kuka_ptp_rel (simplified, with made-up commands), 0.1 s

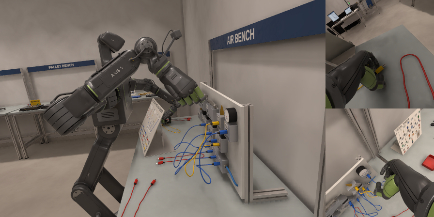R joints 92 96 -59 114 88 -85 99, 409 -441 415, 44 54 -72, 46 -82 -34, 14, tips 17 27 106, 17 67 108, 6 44 74, -10 40 66, -21 39 60. L joints 68 67 -106 73 -86 94 19, 284 530 -3, -8 19 -98, 98 17 -5, 17, tips 17 -24 106, 17 -69 107, 6 -43 74, -9 -41 66, -22 -39 60. Torso joints 460. Base. Camera 307 -1061 554, -2 97 -25, 99 -1 -11

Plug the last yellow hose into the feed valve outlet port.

R: GRIP(13.9)
L: PTP_REL {A1 -0.33, A2 -0.40, A3 0.32, A4 -1.19, A5 1.20, A6 0.17, A7 2.04}
L: GRIP(17.3)
